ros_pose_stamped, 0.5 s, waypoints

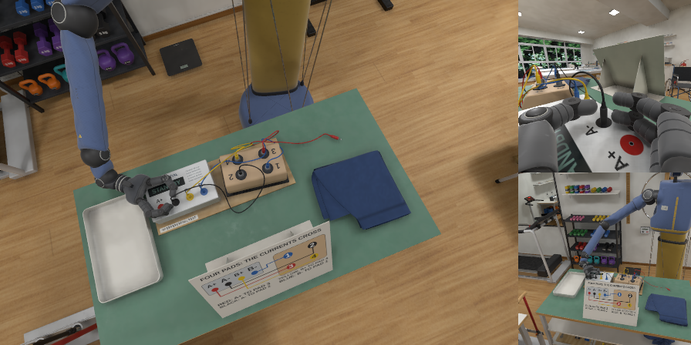R 812 -480 114, 41 91 -1, 91 -41 -8, 21, tips 0 -22 158, 15 21 160, -15 21 161. Base. Camera 1032 -166 1047, -30 0 -95, 9 100 -3
pose: {position: {x: 0.8123, y: -0.4800, z: 0.1144}, orientation: {x: -0.611, y: -0.361, z: -0.576, w: 0.406}}
gripper: {position: 0.0211}
thumb: {thumb_x: 0.0000, thumb_y: -0.0224, thumb_z: 0.1584}
index: {index_x: 0.0152, index_y: 0.0210, index_z: 0.1604}
middle: {middle_x: -0.0152, middle_y: 0.0214, middle_z: 0.1605}
base: {forward: 0.0000, left: 0.0000, turn_left: 0.000}

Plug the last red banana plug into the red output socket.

pose: {position: {x: 0.7964, y: -0.5085, z: 0.1454}, orientation: {x: -0.611, y: -0.361, z: -0.576, w: 0.406}}
thumb: {thumb_x: 0.0000, thumb_y: -0.0230, thumb_z: 0.1588}
index: {index_x: 0.0152, index_y: 0.0213, index_z: 0.1606}
middle: {middle_x: -0.0152, middle_y: 0.0204, middle_z: 0.1596}
base: {forward: 0.0000, left: -0.0001, turn_left: 0.000}
